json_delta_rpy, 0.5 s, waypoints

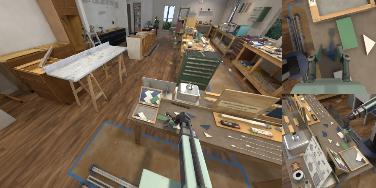R 601 115 837, 12 51 -85, 98 -22 0, 49. Base. Camera 35 196 1685, 71 23 -66, 31 -95 0

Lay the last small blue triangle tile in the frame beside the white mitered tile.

{"arm": {"position": {"x": 0.2, "y": 0.1, "z": -13.2}, "rotation": {"roll": -0.2, "pitch": 0.1, "yaw": -0.2}, "grip": 0.10}, "base": {"forward": -0.1, "left": 0.0, "turn_left": 0.0}}
